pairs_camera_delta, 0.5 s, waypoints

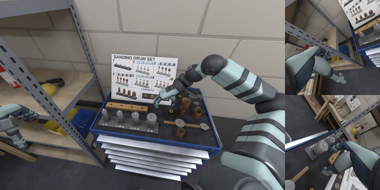R 107 53 532, -1 73 68, -100 1 -2, 61, tips 12 2 104, 20 76 106, 6 76 106, -9 34 55. L -318 95 302, 0 72 69, 39 64 -67, 81, tips 13 10 103, 18 -89 104, 3 -89 105, -11 -90 102. Base. Camera 548, 0 -73 -68

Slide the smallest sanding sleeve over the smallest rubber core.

R: position x=+128 y=+2 z=+88 rotation rx=-0.1 ry=+0.1 rz=-0.2 thumb thumb_x=+0 thumb_y=+1 thumb_z=+0 index index_x=+0 index_y=+0 index_z=+0 middle middle_x=+0 middle_y=-1 middle_z=+0 ring ring_x=+0 ring_y=+0 ring_z=+1 | L: position x=+1 y=+0 z=+0 | base forward=+0 left=+0 turn_left=+0.0
